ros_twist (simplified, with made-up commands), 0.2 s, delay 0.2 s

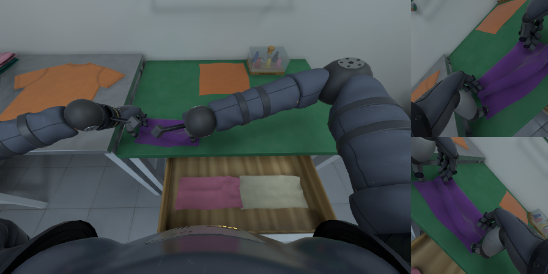R 432 51 796, 0 0 -100, 97 25 0, 41, tips 15 19 124, 21 75 125, 4 75 126, -13 75 122, -28 78 109. L 453 243 796, 0 0 -100, -98 19 0, 41, tips 15 -19 124, 21 -75 125, 4 -75 125, -12 -76 122, -28 -77 109. Base. Head 0 57. Camera 120 0 1263, 54 0 -84, 0 -100 0

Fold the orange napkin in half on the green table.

right_twist: {linear: {x: 0.030, y: -0.021, z: 0.076}, angular: {x: 0.00, y: 0.00, z: 0.00}}
right_gripper: {position: 0.048}
right_thumb: {thumb_x: 0.000, thumb_y: 0.000, thumb_z: 0.000}
right_index: {index_x: 0.000, index_y: 0.000, index_z: 0.000}
right_middle: {middle_x: 0.000, middle_y: 0.000, middle_z: 0.000}
right_ring: {ring_x: 0.000, ring_y: 0.000, ring_z: 0.000}
right_little: {little_x: 0.000, little_y: 0.000, little_z: 0.000}
left_twist: {linear: {x: 0.011, y: -0.019, z: 0.075}, angular: {x: 0.00, y: 0.00, z: 0.00}}
left_gripper: {position: 0.048}
left_thumb: {thumb_x: 0.000, thumb_y: 0.000, thumb_z: 0.000}
left_index: {index_x: 0.000, index_y: 0.000, index_z: 0.000}
left_middle: {middle_x: 0.000, middle_y: 0.000, middle_z: 0.000}
left_ring: {ring_x: 0.000, ring_y: 0.000, ring_z: 0.000}
left_little: {little_x: 0.000, little_y: 0.000, little_z: 0.000}
cmd_vel: {linear: {x: 0.000, y: 0.000}, angular: {z: 0.00}}
head: {pan: 0.00, tilt: 0.00}
